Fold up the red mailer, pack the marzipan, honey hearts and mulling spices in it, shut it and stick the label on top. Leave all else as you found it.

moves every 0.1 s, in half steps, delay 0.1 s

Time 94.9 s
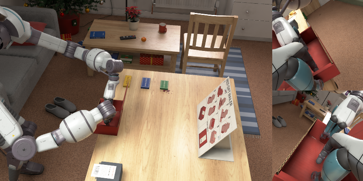C540 R467842575501600501513499599011t522536652i523583654m509554591e370809498 L467837611502600509512491599008t522460652i524421654m508443585e396801708

L505488510t503482495i503520494m500501498
L506484508
Lt503482494i504523493m500501498
L505490507487500502500t502482494i504527491m500501497
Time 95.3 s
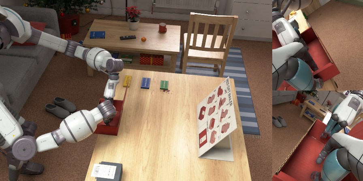C540 R467842575501600501513499599012t522536652i523582654m509554591e370809498 L467836612501600509511491599004t522457652i523420655m509444584e396799710

L505490507475500504500t502482494i504527491
L505490510466500504500t502480493
L505488510463500504500t502479492i504522491m500500499
L506490508463500504500t503477491i504520492m500500499
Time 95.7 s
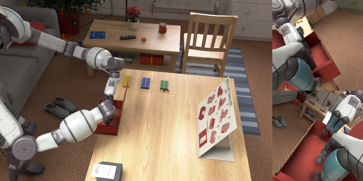C540 R467842575501600501513499599012t522536652i523582654m509554591e370809498 L467836612499600493511508599000t523454652i525430653m509444581e392802712

L506488508465500506500t503477491i504521491
L506488505475500504500t503476491i504522491m500500499
Li503524490m500500499
Li503525489
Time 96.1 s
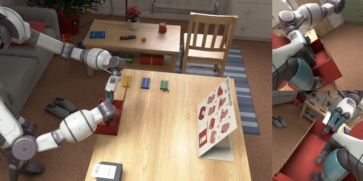C540 R467842575501600501513499599012t522535652i523581654m509554591e370809498 L467835613497596473511527596000t524453652i527429654m509444580e386807714

hold
hold
L503500497514500499500t503478492i504522491m500500499
L504508493527500498500t502484495i503517494
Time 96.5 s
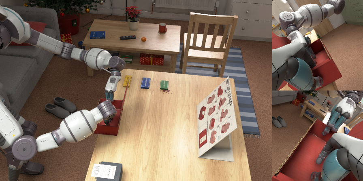C540 R467842575501600501513499599012t522535652i523582654m509554591e370809498 L467835613497596473511527596000t523453652i524429654m509444579e385807714

L504512493524500498500t502488496i502513495
L503520497t501490497i501509497
L503528500t501491497i501507497
L503532500t501493498i501506498
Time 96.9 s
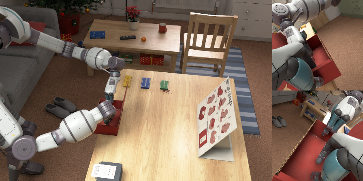C540 R467842575501600501513499599012t522536652i523582654m509554591e370809498 L467836613499599486511514598000t523454652i524429654m509444578e389804713

L503532500t501495498i501506498
L503530500t499495499
Li501505499
Lt499495499
